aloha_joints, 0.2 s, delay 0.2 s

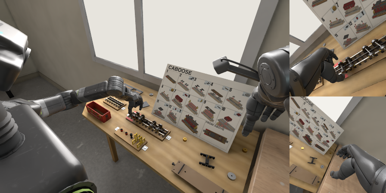R joints 111 70 -71 111 84 -93 40, 443 -331 298, 0 0 -100, 100 0 0, 62, tips 15 9 124, 21 85 126, 4 86 125, -12 86 122, -28 88 109. L joints 60 37 -55 115 39 -95 58, 492 142 59, -4 0 -100, -100 0 4, 37, tips 15 -11 124, 15 -83 125, 6 -43 74, -10 -41 65, -22 -40 59. Torso joints 263. Base. Camera 53 -312 586, 62 54 -56, 64 -77 -3
[1.046, 0.647, -0.953, 2.008, 0.672, -1.662, 1.008, 0.39, 0.015, -0.011, 0.124, 0.015, -0.083, 0.125, 0.006, -0.043, 0.074, -0.010, -0.041, 0.065, -0.022, -0.040, 0.059, 1.939, 1.224, -1.238, 1.945, 1.469, -1.620, 0.698, 0.64, 0.015, 0.009, 0.124, 0.021, 0.085, 0.126, 0.004, 0.086, 0.125, -0.012, 0.086, 0.122, -0.028, 0.088, 0.109, 0.263, 0.000, 0.000, 0.000]

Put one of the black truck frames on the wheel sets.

[1.074, 0.639, -0.936, 2.009, 0.699, -1.694, 1.001, 0.38, 0.015, -0.011, 0.124, 0.015, -0.083, 0.125, 0.006, -0.043, 0.073, -0.010, -0.041, 0.065, -0.021, -0.039, 0.060, 1.939, 1.224, -1.238, 1.945, 1.469, -1.620, 0.698, 0.64, 0.015, 0.008, 0.124, 0.021, 0.085, 0.126, 0.004, 0.085, 0.125, -0.012, 0.086, 0.122, -0.028, 0.088, 0.109, 0.263, 0.000, 0.000, 0.000]
